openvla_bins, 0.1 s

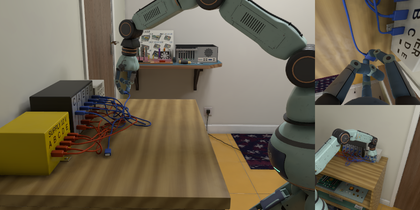R -133 -62 1264, -12 93 34, -75 -31 58, 22, tips 0 28 102, 14 3 148, -14 4 149. Base. Camera 1160, -1 -96 -26

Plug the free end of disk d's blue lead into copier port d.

124 129 128 124 105 123 13 128 128 128 128 128 128 128 128 128 128 128 128
